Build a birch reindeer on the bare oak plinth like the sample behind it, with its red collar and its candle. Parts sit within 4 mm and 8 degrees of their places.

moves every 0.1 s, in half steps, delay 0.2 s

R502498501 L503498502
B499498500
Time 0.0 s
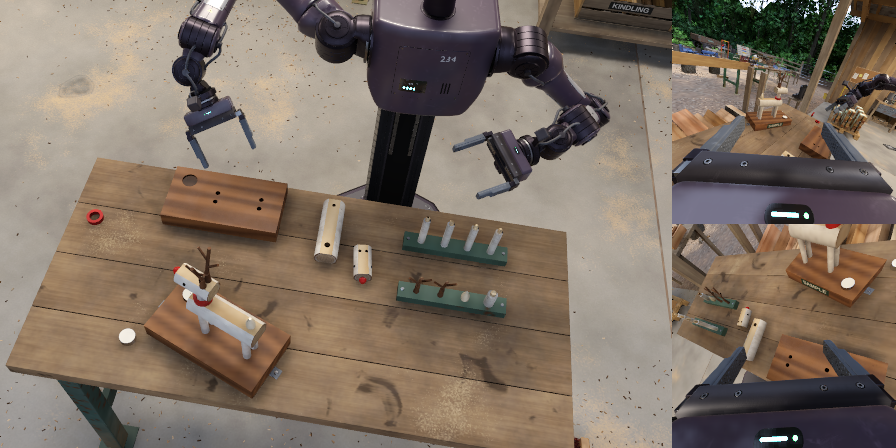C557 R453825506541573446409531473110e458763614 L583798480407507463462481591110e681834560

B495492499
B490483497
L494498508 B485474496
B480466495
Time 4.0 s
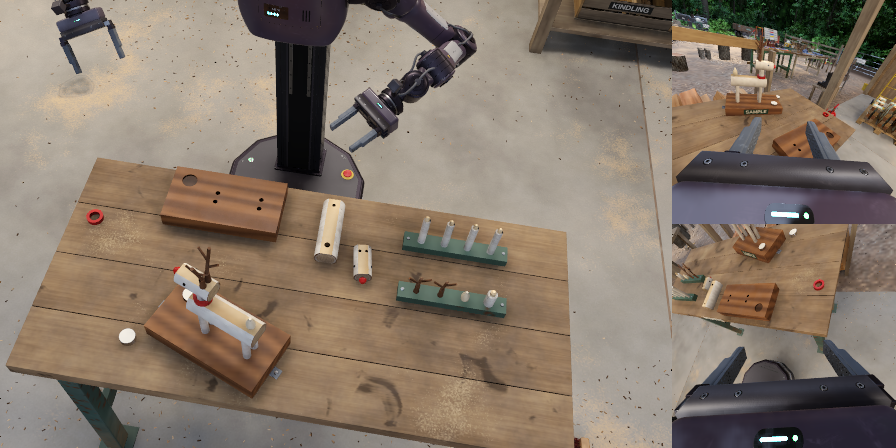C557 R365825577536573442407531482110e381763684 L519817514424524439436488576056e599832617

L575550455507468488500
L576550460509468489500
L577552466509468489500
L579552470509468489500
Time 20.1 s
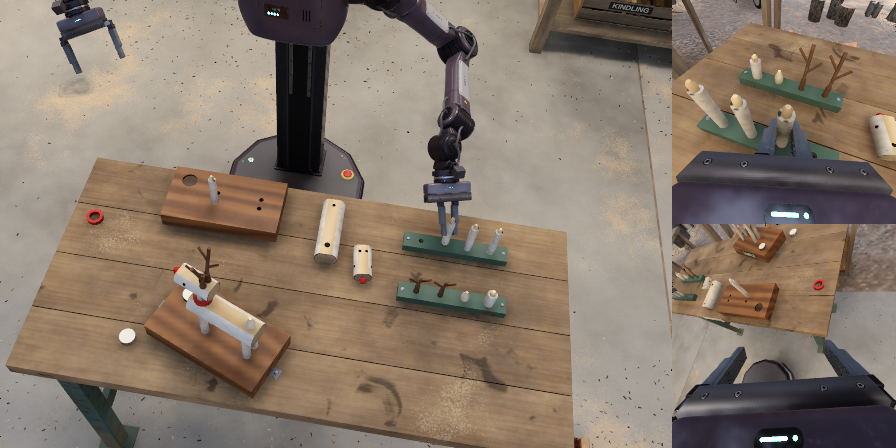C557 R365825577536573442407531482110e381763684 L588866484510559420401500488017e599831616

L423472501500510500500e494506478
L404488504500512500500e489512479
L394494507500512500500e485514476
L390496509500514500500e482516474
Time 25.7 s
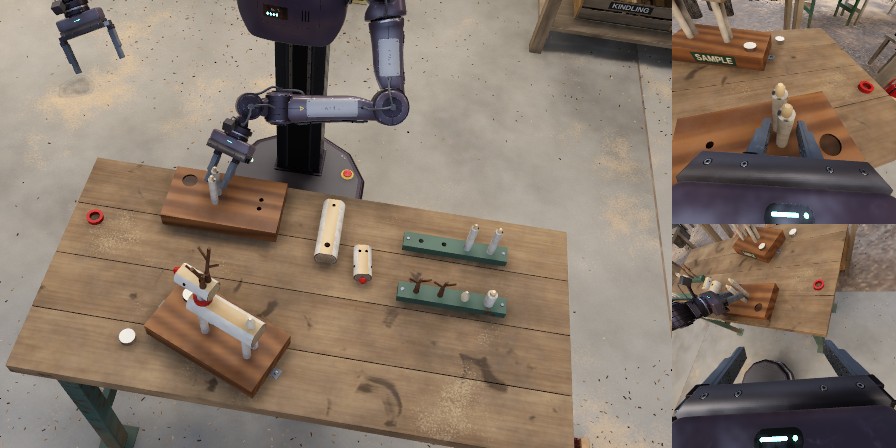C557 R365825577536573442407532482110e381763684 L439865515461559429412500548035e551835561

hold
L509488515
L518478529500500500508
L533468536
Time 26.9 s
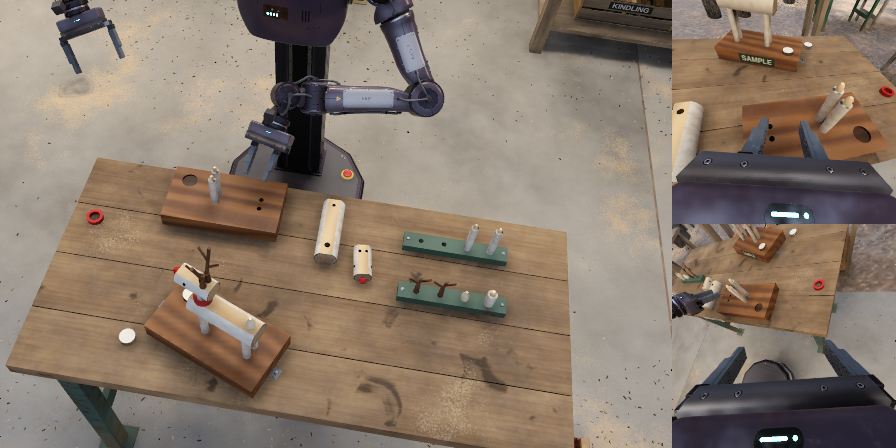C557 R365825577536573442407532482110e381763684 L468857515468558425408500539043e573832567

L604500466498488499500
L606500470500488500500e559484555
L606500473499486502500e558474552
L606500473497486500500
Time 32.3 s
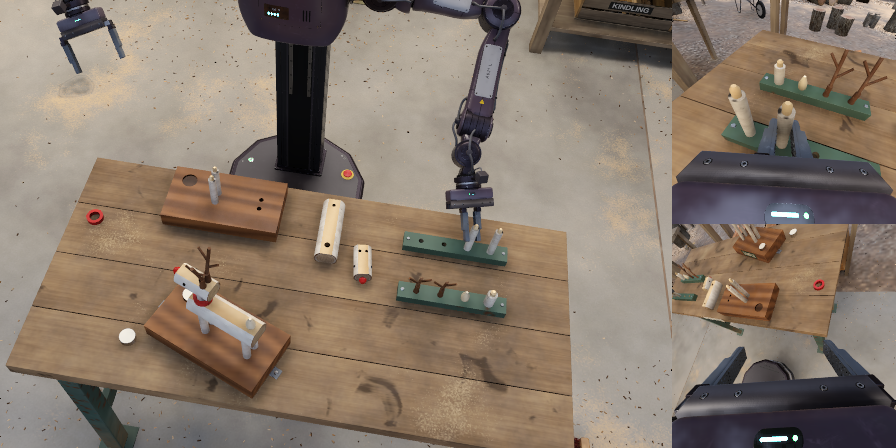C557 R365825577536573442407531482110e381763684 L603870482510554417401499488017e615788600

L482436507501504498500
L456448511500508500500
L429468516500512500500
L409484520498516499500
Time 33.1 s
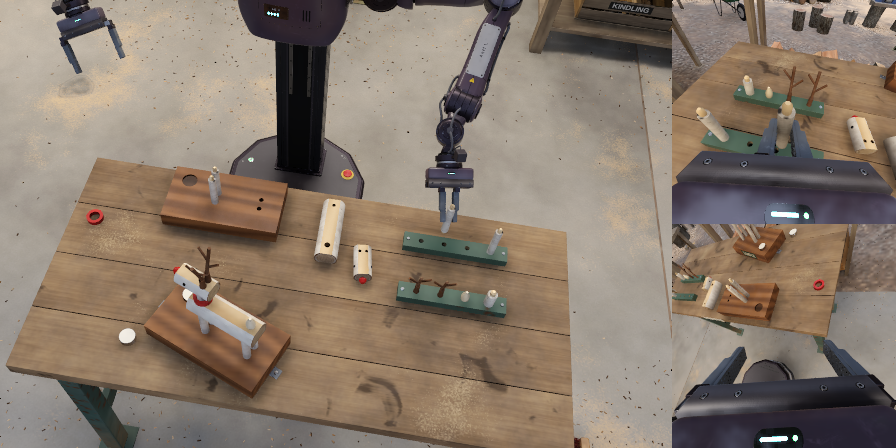C557 R365825577536573442407531482110e381763684 L583855486500555416400500500017e615775601

L395494525499518502500
L395494525500520500500
L395496525500520500500
L396496524500518500500
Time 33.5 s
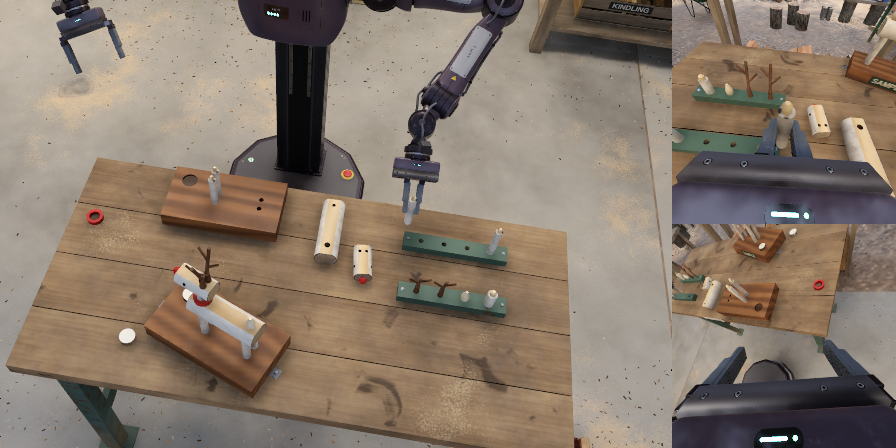C557 R365825577536573442407531482110e381763684 L559854491488554417401500514017e615782600

L396496526500518500500
L396494526499520502500
L396496526500518503500
L394496527500518500500
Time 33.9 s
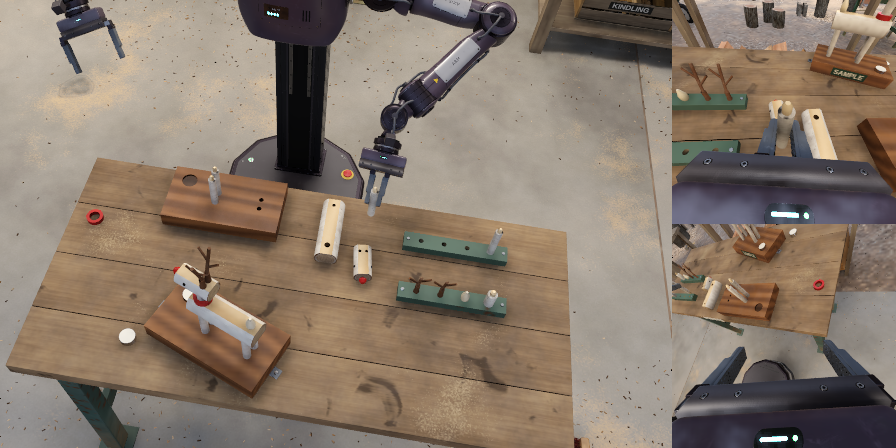C557 R365825577536573442407531482110e381763684 L535853496477554419404500528017e613797597

L395496528500520500500
L396494526500518500500
L396494526500518500500
L396494526500518500500
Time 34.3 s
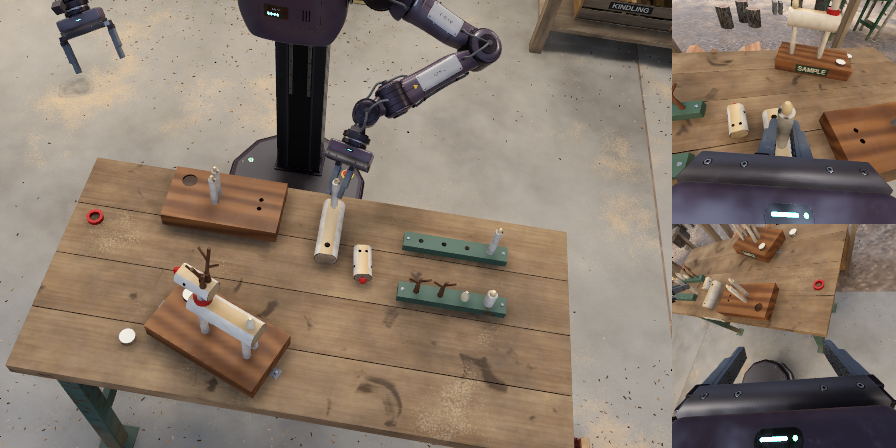C557 R365825577536573442407531482110e381763684 L512852501465554424409500542017e606814592

L399496526502518501500
L399498523500518503500
L401500517499518502500
L416510501500514500500
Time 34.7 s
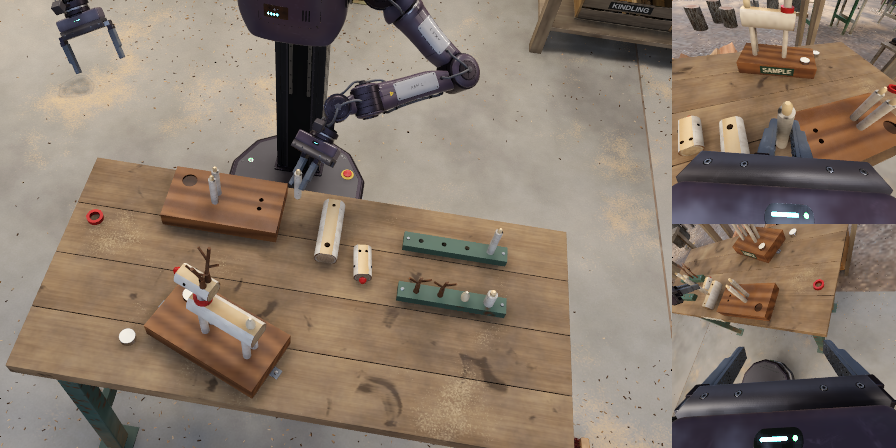C557 R365825577536573442407531482110e381763684 L488851506455555429416500554017e594827583

L434520487500508500500
L458522483
L479516484499502502500
L493506492
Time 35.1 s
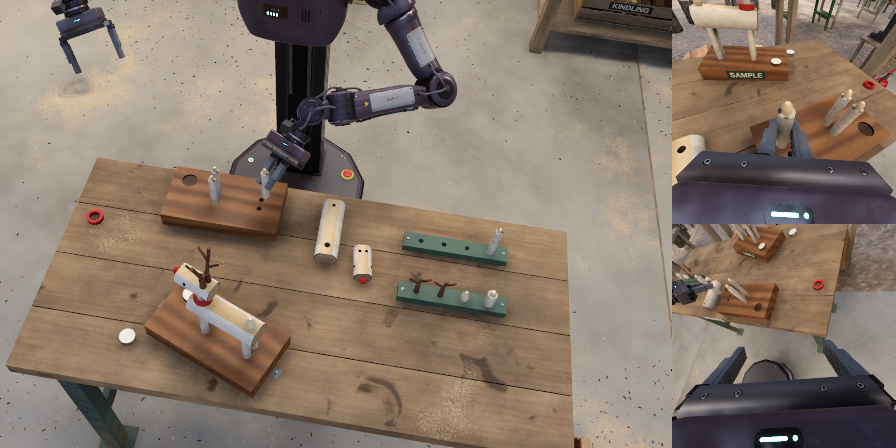C557 R365825577536573442407532482110e381763684 L469854506448555434421500562017e580835576

hold
hold
hold
hold
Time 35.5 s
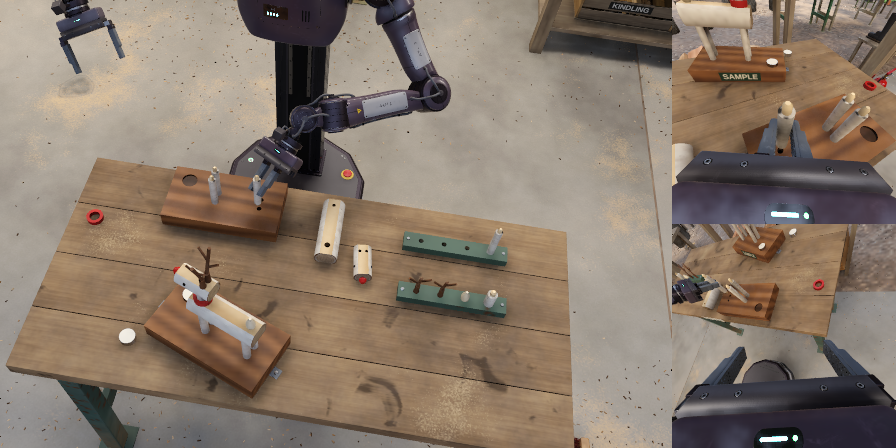C557 R365825577536573442407531482110e381763684 L466856504447554434422500563017e578835574

hold
L504500501
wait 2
L503498502
hold
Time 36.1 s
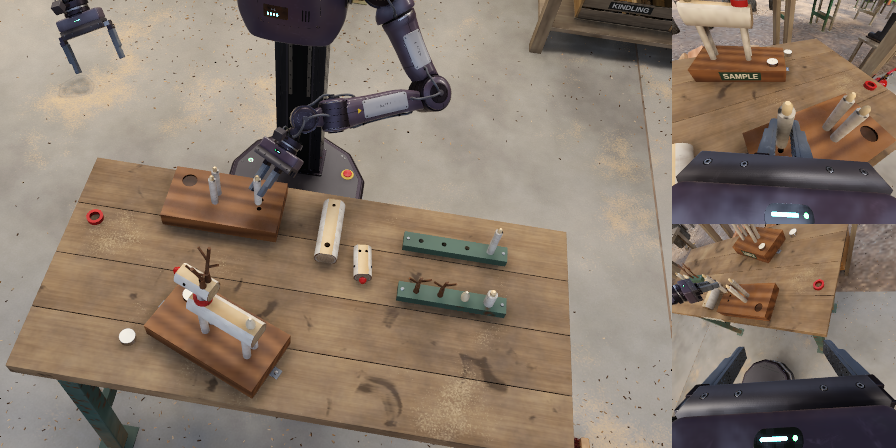C557 R365825577536573442407532482110e381763684 L466856504447554434422500563017e578835575

hold
L503510502501500498500
L503522502
L503526502
L503524502
L503522502
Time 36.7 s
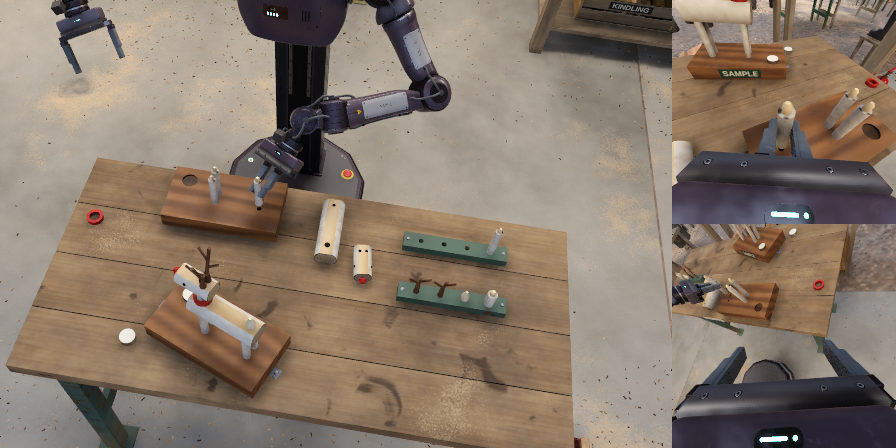C557 R365825577536573442407532482110e381763684 L466859504448555435422500563017e578836575

L503518502
L503510502
hold
hold
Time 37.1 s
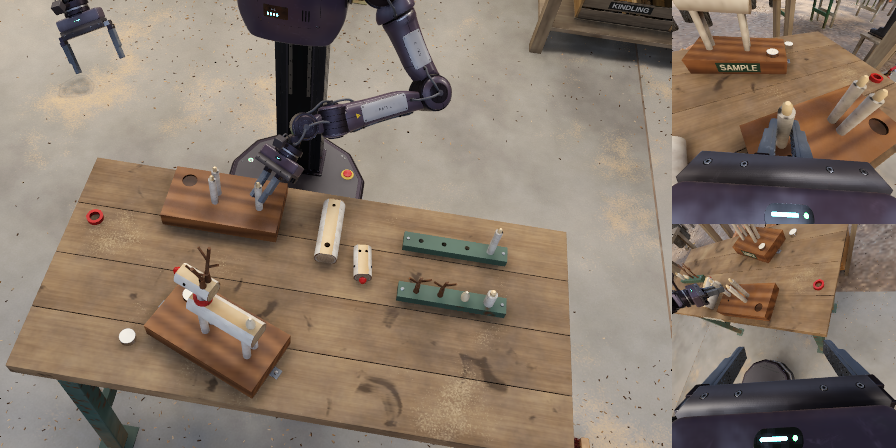C557 R365825577536573442407532482110e381763684 L466864504448555435422500563017e578836576

L502502501500500500518
hold
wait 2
L502500501
hold
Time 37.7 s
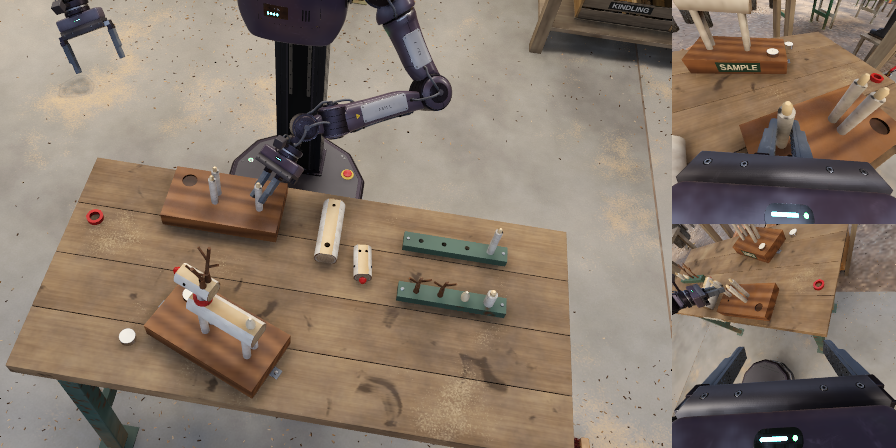C557 R365825577536573442407531482110e381763684 L466864504447554434422500563017e578836576

hold
hold
hold
hold
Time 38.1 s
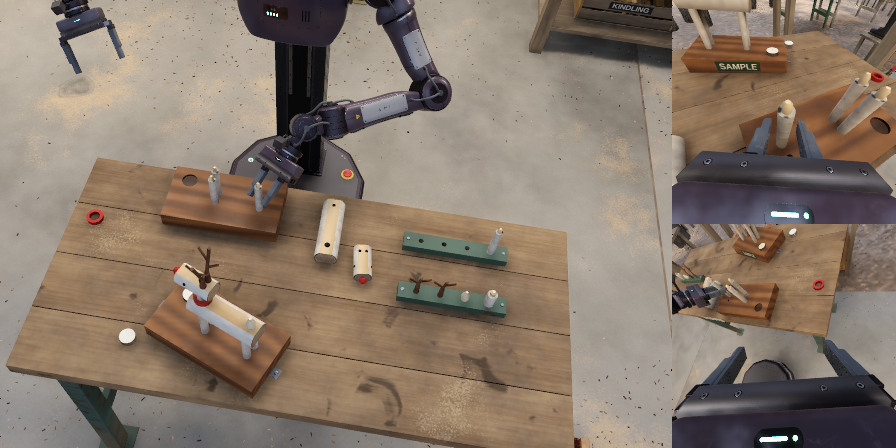C557 R365825577536573442407532482110e381763684 L466865504448555435422500563035e578836576

hold
L512488514
L523476525500500500508
L541468532500498500500
L558466532500496500500
L578476507500490500500
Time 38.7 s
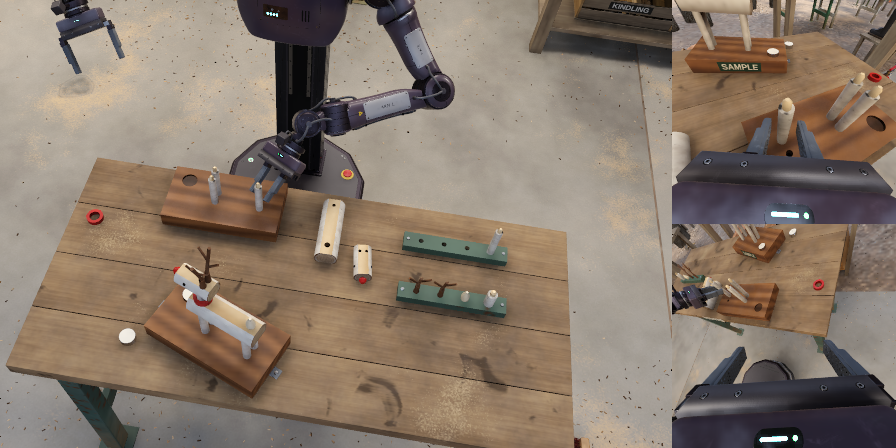C557 R365825577536573442407532482110e381763684 L469862507448555435422500563035e581835577

L593488481501484498500
L601496467501480498500
L605500462500480500500
L606498463500478500500
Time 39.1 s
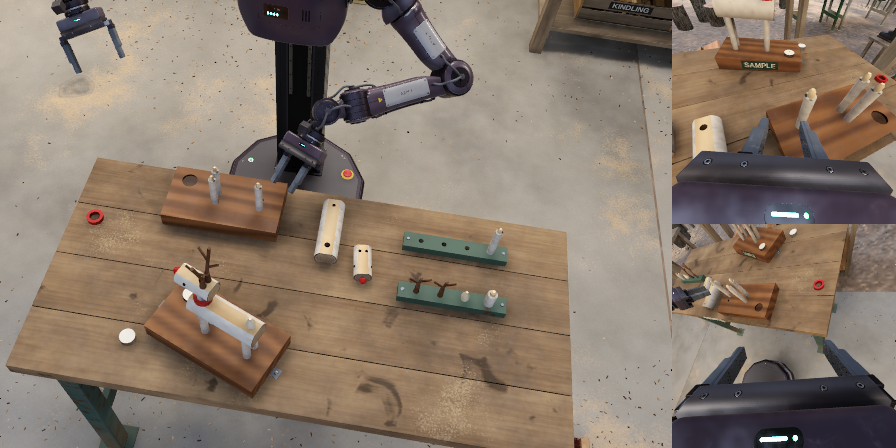C557 R365825577536573442407531482110e381763684 L485857509453555431417500556043e593827583

L607498466501478498500
L608498467501478498500
L612500470500478500500
L611500474500478500500
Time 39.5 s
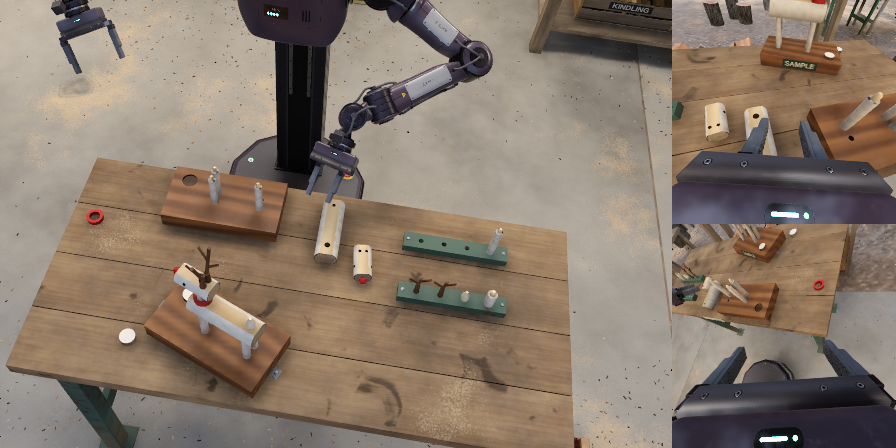C557 R365825577536573442407532482110e381763684 L508857501465556425410500543043e604816588

L610500479500478500500
L610498481500478500500
L612498483503478500500
L612498485503478500500
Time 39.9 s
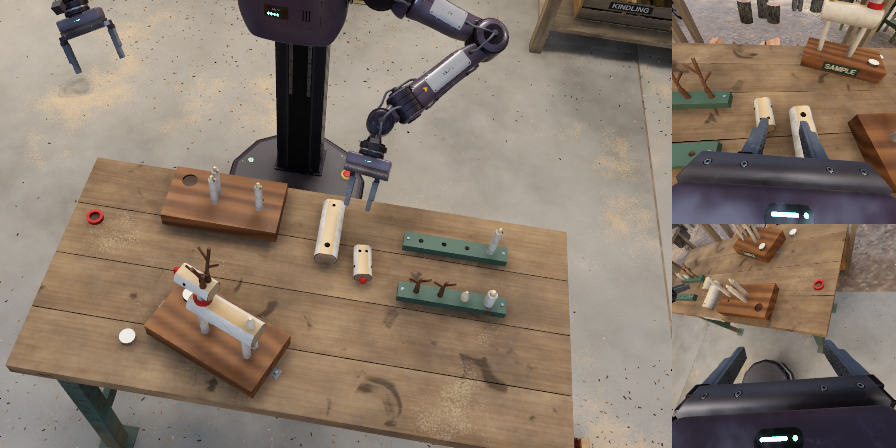C557 R365825577536573442407531482110e381763684 L532857495478556420404500527043e611803594

L613500491501478498500
L614500497500478500500
L612498498500478500500
L613498501501476498500
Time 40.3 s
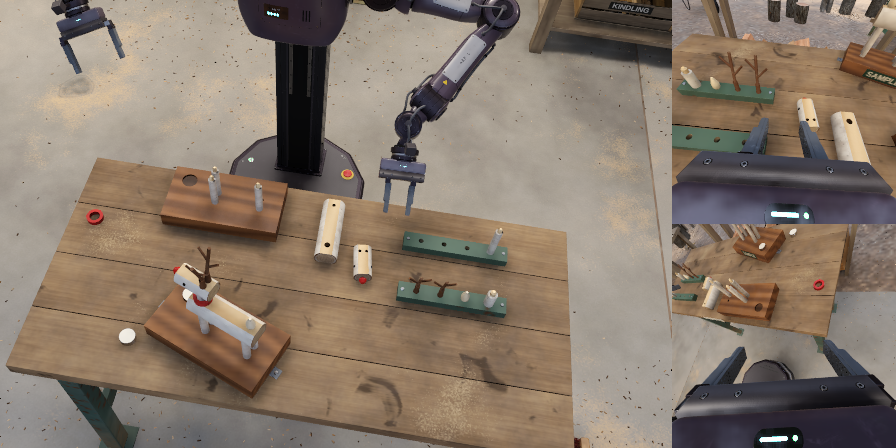C557 R365825577536573442407531482110e381763684 L557857492492557419401500510043e615788599

L612500505501476498500
L612500508500478500500
L610500511502478501500
L611500513502478501500
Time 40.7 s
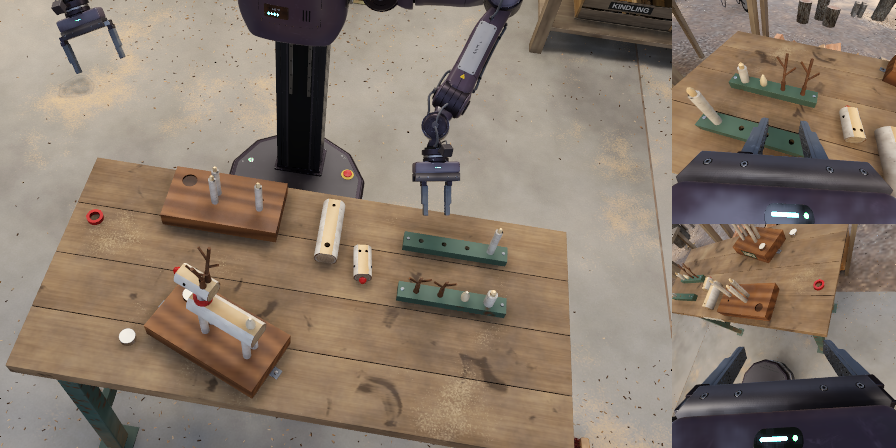C557 R365825577536573442407531482110e381763684 L582857492506558419400501493043e615774602

L607502512501478498500
L589514495501482498500
L565524477500488500500
L541526473
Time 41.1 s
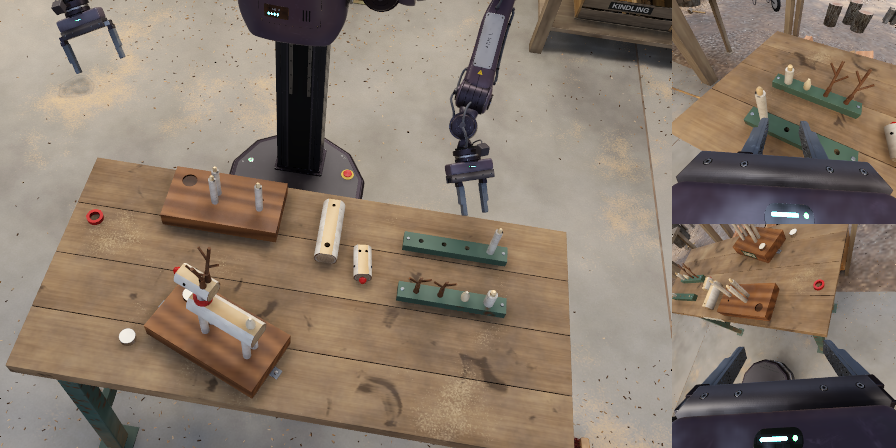C557 R365825577536573442407531482110e381763684 L606858494519559421403500476043e614766604

L519518479500498500500
L506508489
hold
hold
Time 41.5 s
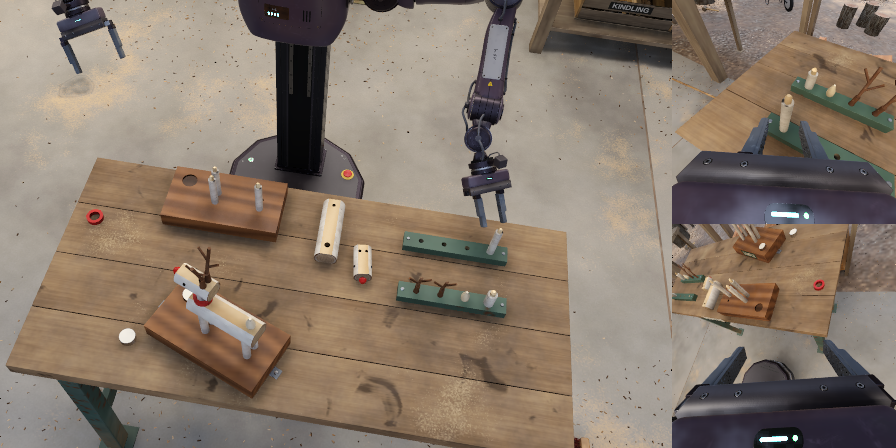C557 R366825577536573442407531482110e381763684 L616863489523559423404500471043e615774602

hold
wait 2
L499498502
L496498502
hold
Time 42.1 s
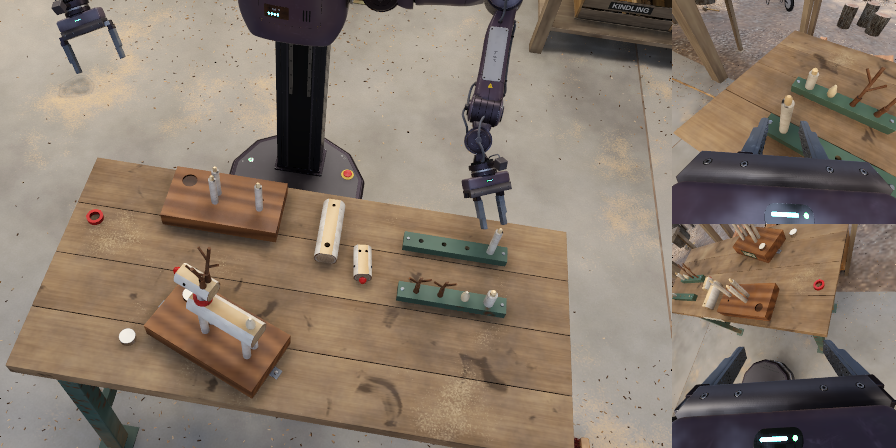C557 R365825577536573442407531482110e381763684 L616863489524559423404500471043e615775602

hold
hold
L505508491
L506516479
L508524470
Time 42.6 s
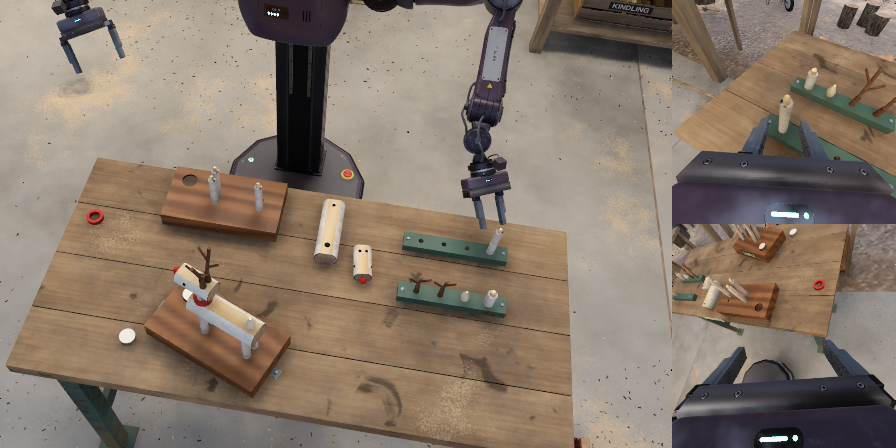C557 R365825577536573442407531482110e381763684 L616863489523559423404500471043e615775602

L508526466
L508522473
L506512482
L503504492
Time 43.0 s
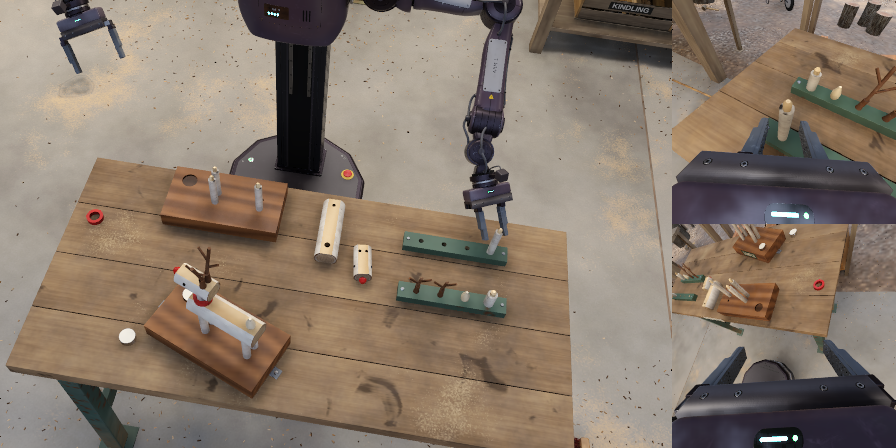C557 R365825577536573442407531482110e381763684 L618868482523559423404500471043e615786599

L500500500
hold
L499498502500500500466
hold
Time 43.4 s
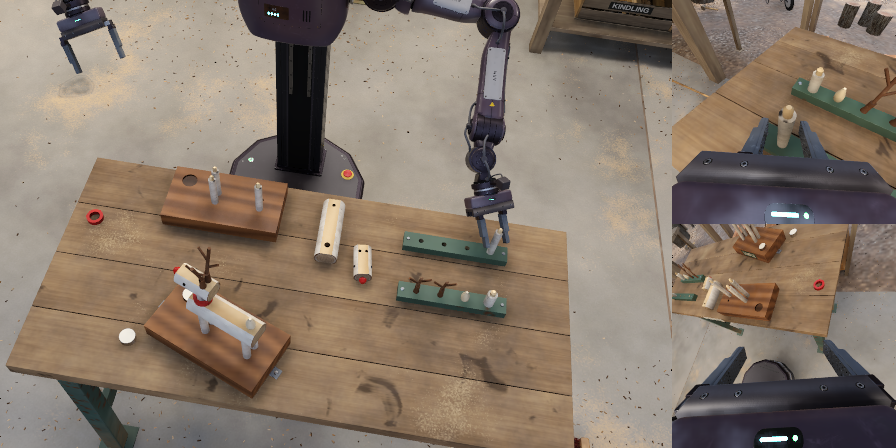C557 R365825577536573442407531482110e381763684 L619870479523559423404500471043e615790598

L500498503
hold
hold
hold
hold
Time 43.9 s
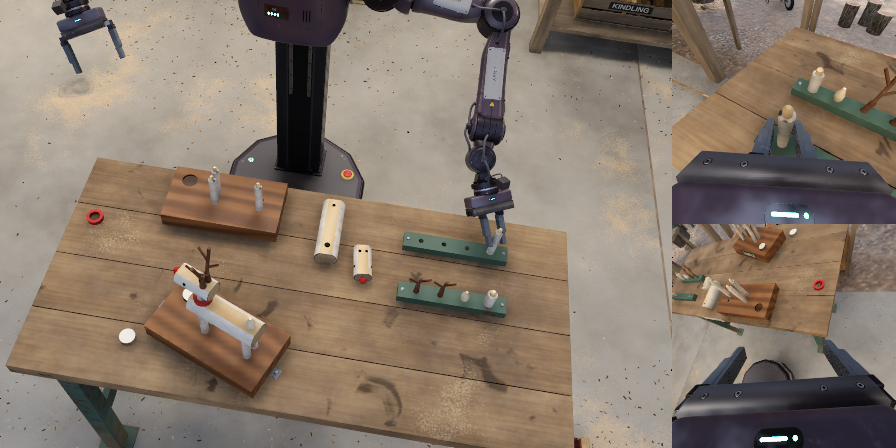C557 R365825577536573442407531482110e381763684 L619870479523559423404500471019e615790599

hold
L499482502
L499462502
L495442504
L482434507500502500500
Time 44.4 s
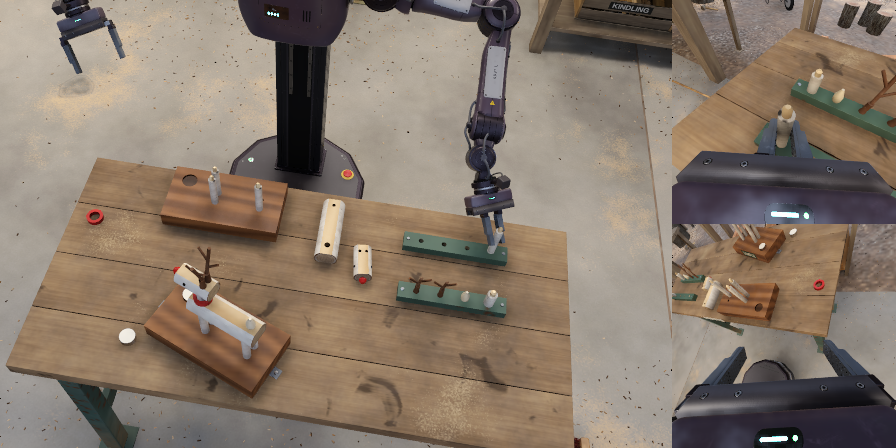C557 R365825577536573442407531482110e381763684 L618868479523559423404500471017e615789599

L459446511498506499500
L433466514500508500500
L414482520500510500500
L403490521500512500500
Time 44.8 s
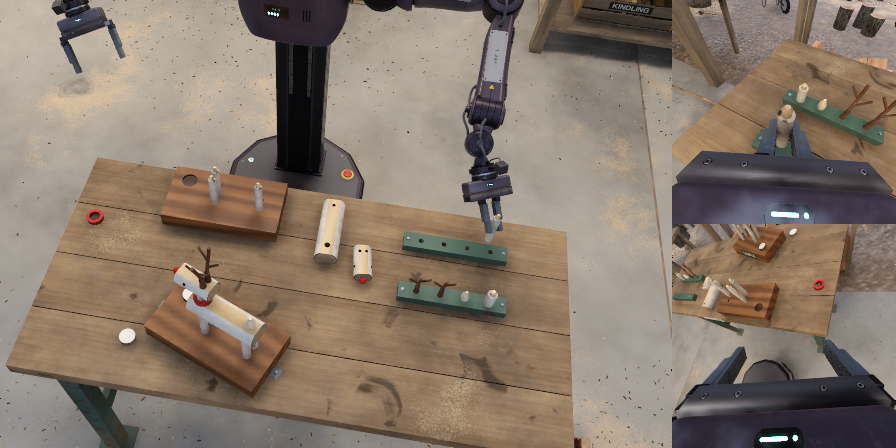C557 R365825577536573442407531482110e381763684 L612856481522559422403501474017e615780601

L399494523500512500500
L398492525499512502500
L396492524499514502500
L397494522500514500500
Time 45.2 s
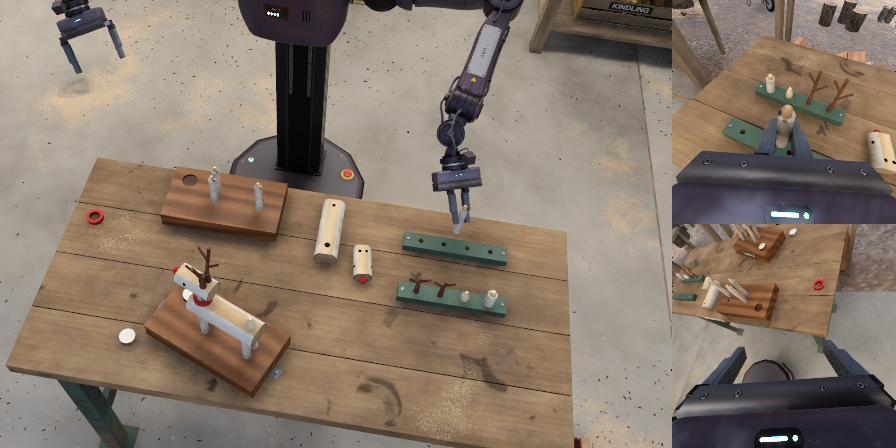C557 R365825577536573442407531482110e381763684 L591854485515559420402501482017e615778601

L399494523500512500500
L399494523500512500500
L399492523500512500500
L399494526500512500500
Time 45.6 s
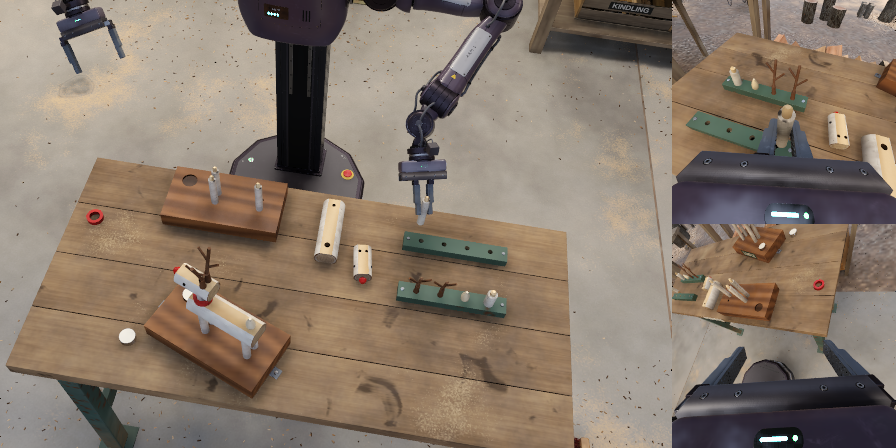C557 R365825577536573442407531482110e381763684 L568853490507559419400500492017e615784599

L398492525500512500500
L399492523500512500500
L399494523499512502500
L400494524499514502500
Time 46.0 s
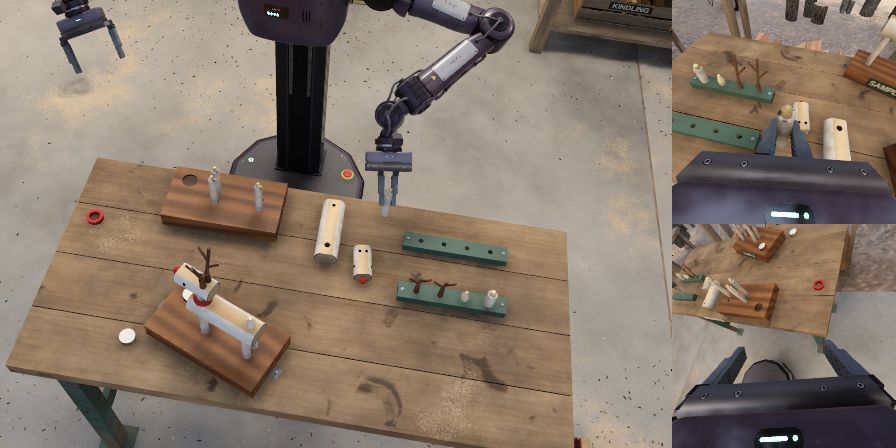C557 R365825577536573442407531482110e381763684 L545851495500559419400501501017e613798595

L400494524500514500500
L398494525500512500500
L398494525502512501500
L400492524502512501500
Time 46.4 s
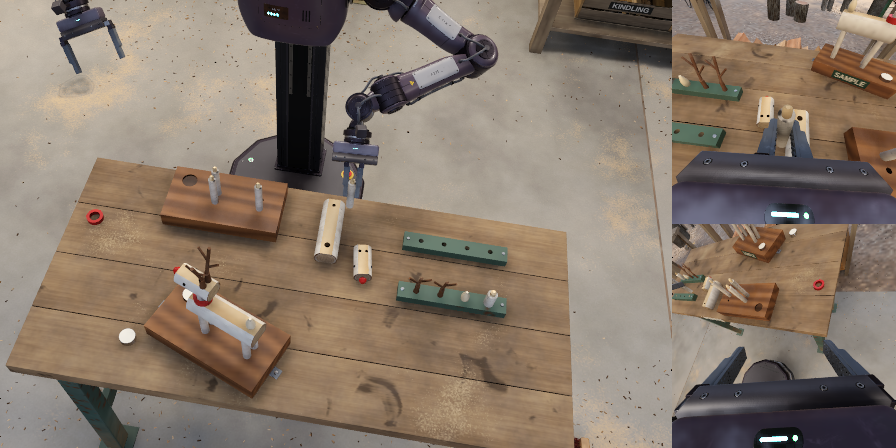C557 R365825577536573442407531482110e381763684 L522850499492559419401501511017e605814588

L400492524500512500500
L400494524500512500500
L400494524500512500500
L400494524499512502500
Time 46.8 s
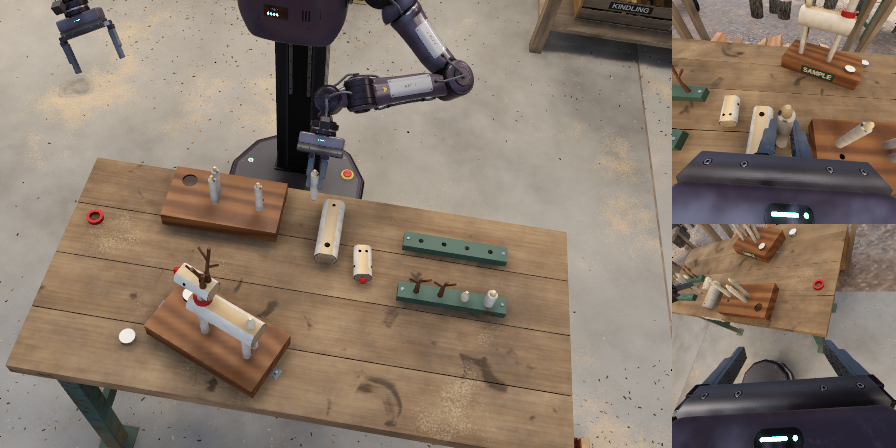C557 R365825577536573442407531482110e381763684 L499849504484559421402501520017e591827579

L402496526499512502500
L409504523500512500500
L430522519502510501500
L455538513502508501500
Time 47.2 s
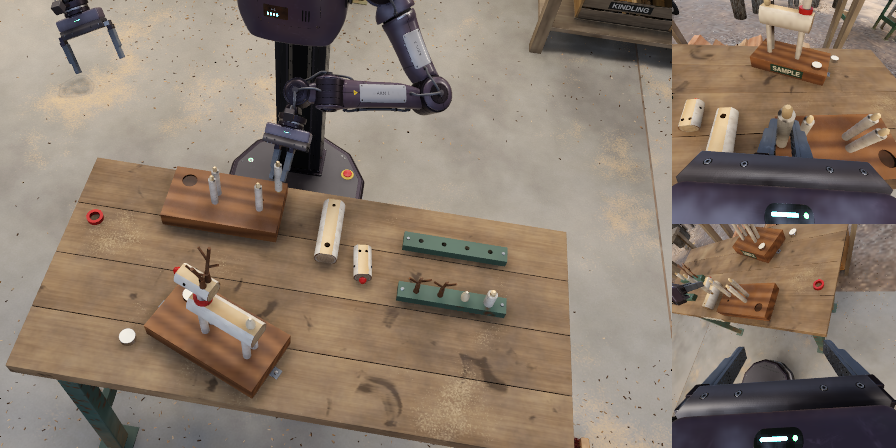C557 R365825577536573442407531482110e381763684 L477848509477559422404501528017e577831568

L481540505
L498530503
L503516502499500502500
hold
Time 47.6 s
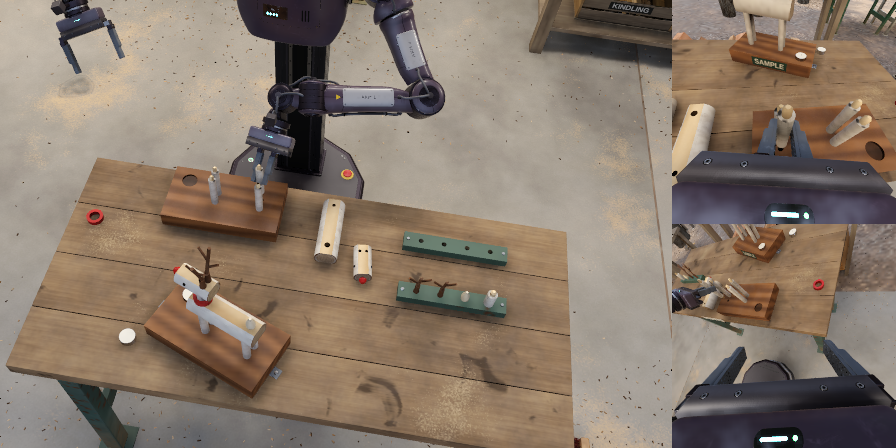C557 R365825577536573442407531482110e381763684 L468856511474559424405500532017e571825560

L502500501500500500500
hold
hold
L503508502
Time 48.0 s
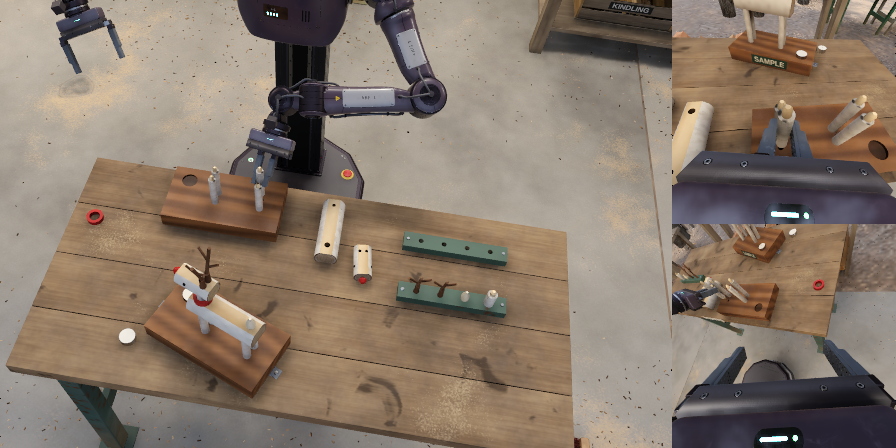C557 R365825577536573442407531482110e381763684 L468857511474559423405500532017e572822558

L502518504
L500522503
L502522501502500501500
L503520502
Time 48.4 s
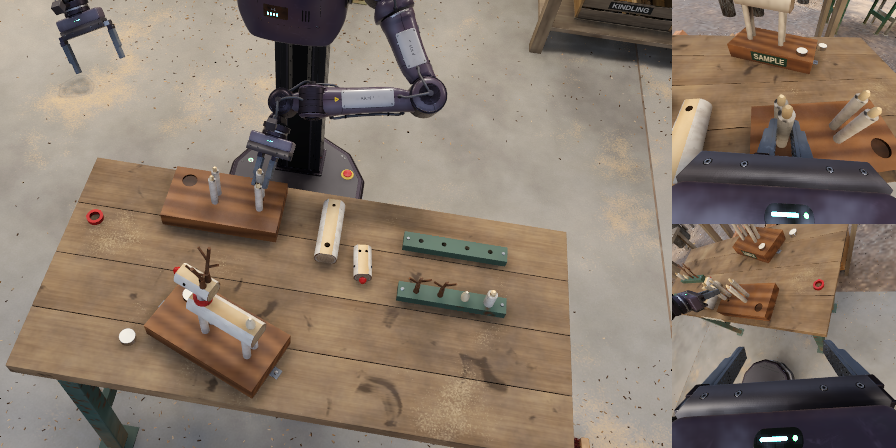C557 R365825577536573442407531482110e381763684 L468860511474559423405500532017e572820557

L503520502
hold
hold
L502502501500500500518
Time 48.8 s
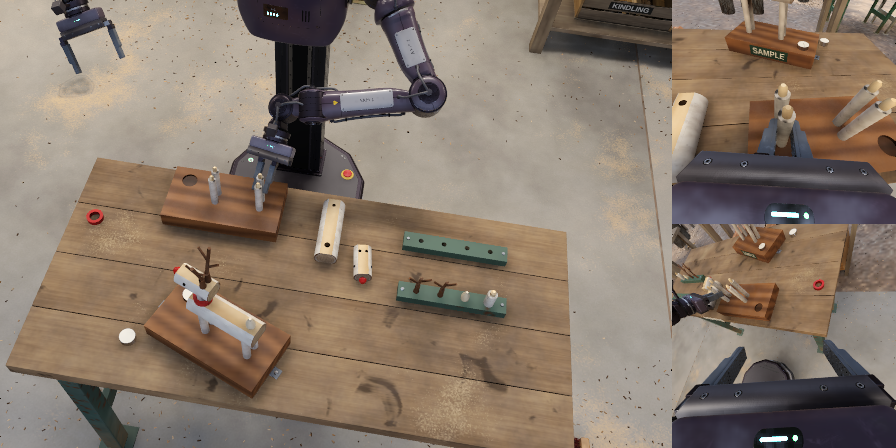C557 R365825577536573442407531482110e381763684 L468864511474559424405500532017e571818555

hold
hold
hold
hold
hold
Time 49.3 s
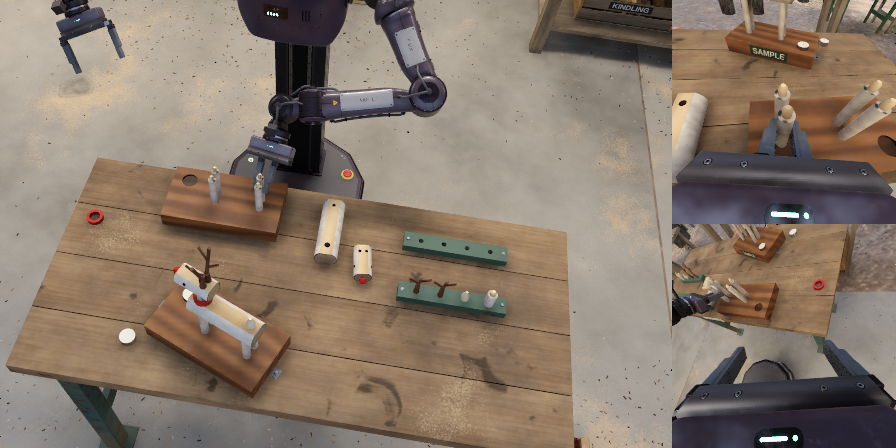C557 R365825577536573442407531482110e381763684 L468864511474559424405500532020e571817555

hold
hold
L503498502
hold
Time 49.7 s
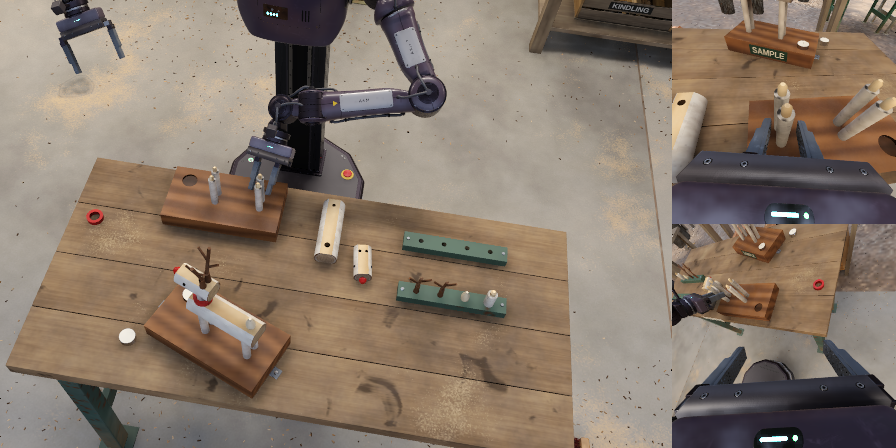C557 R365825577536573442407532482110e381763684 L468865511474559424405500532035e571818555

L505498504
hold
hold
hold
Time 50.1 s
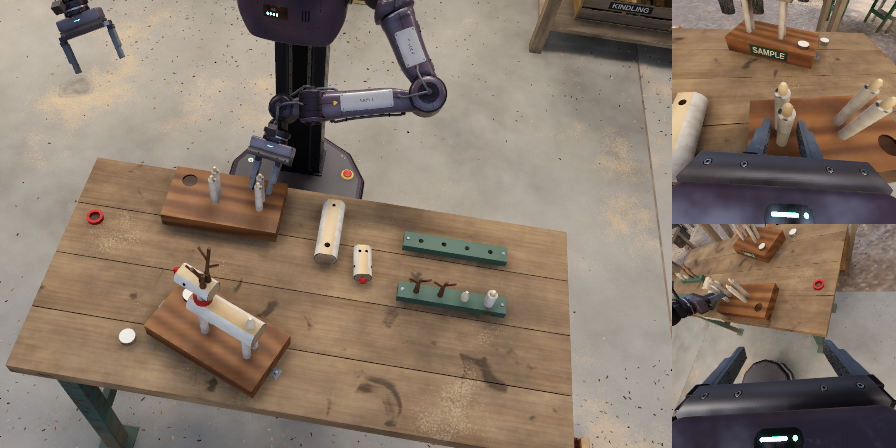C557 R365825577536573442407532482110e381763684 L468865511474559424405500532035e572817555

L507490513
L512480527
L522470540
L534468541500498500540
L553480526500494500540
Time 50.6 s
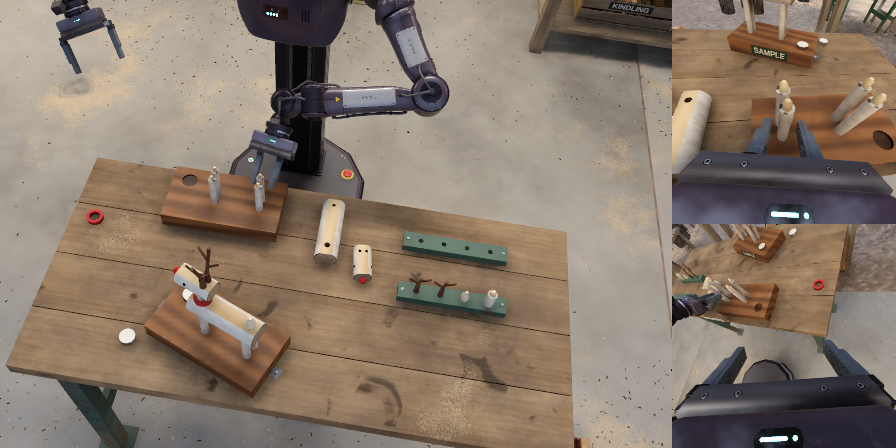C557 R365825577536573442407532482110e381763684 L469863514474559424405500533035e573818556

L569498505500492500540
L584512489498490499540
L594520479498488499540
L598522474500488500531e558432520
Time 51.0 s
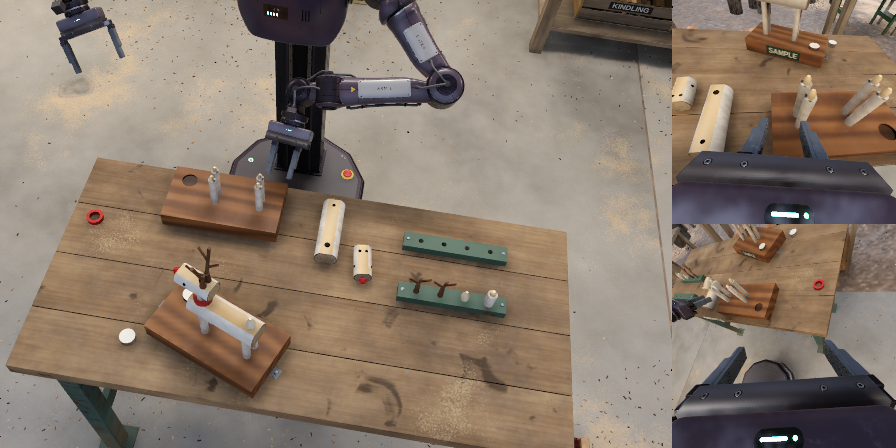C557 R365825577536573442407532482110e381763684 L482859519477559423404500528051e582816561

L597524476500488500500
L595526475500488500500
L589526470500490500500
L565532462500492500500
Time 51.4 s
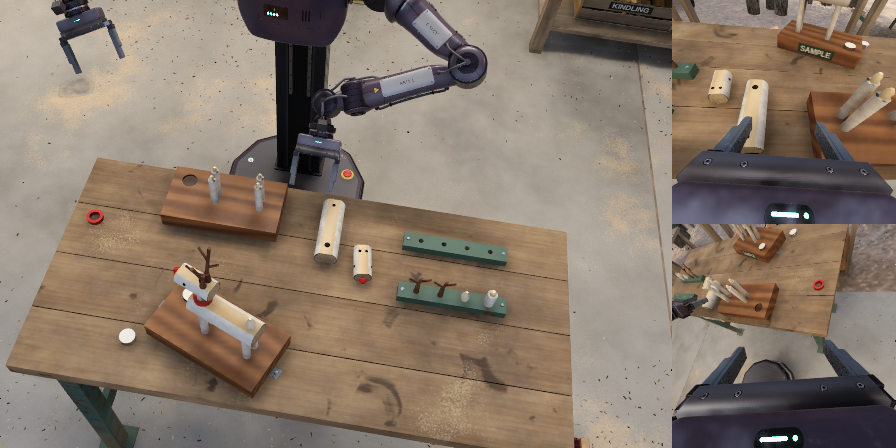C557 R365825577536573442407532482110e381763684 L503864513485559421402500519089e595800564

L540534455500494500500
L516528462
L504518475
L500506490
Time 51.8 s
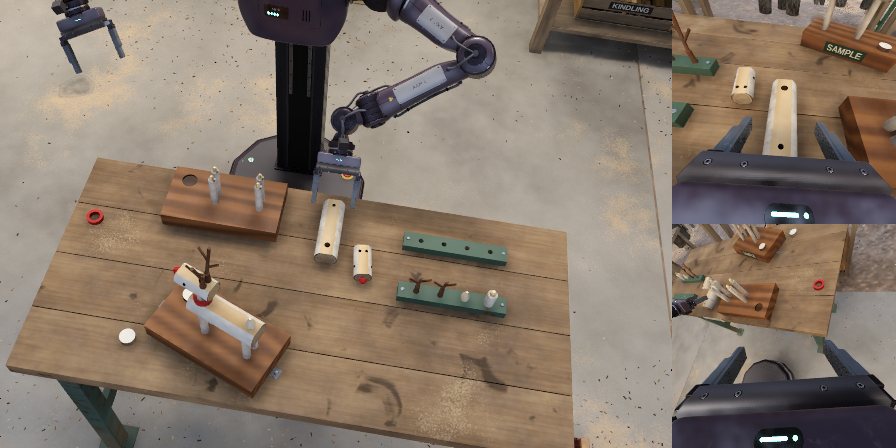C557 R365825577536573442407531482110e381763684 L515871505489559420401500514089e599796568

hold
hold
hold
L499514494
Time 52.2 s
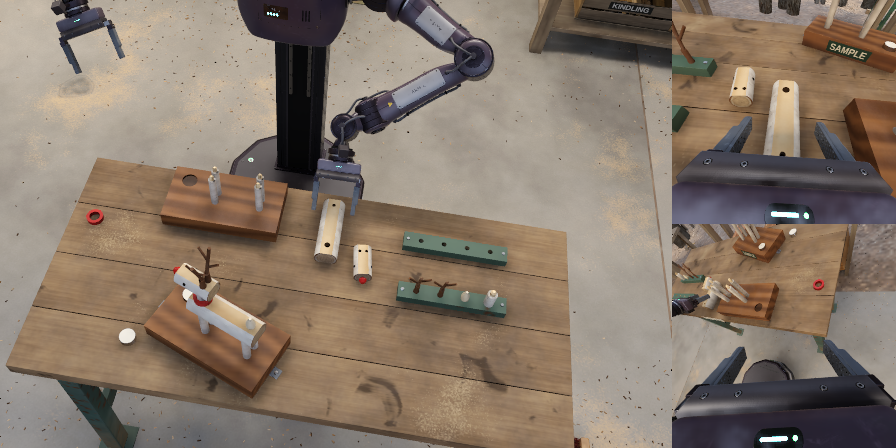C557 R365825577536573442407531482110e381763684 L515873502489559420401500514089e598797567

L498530486
L499542482
L499546482
L498538486499500502500
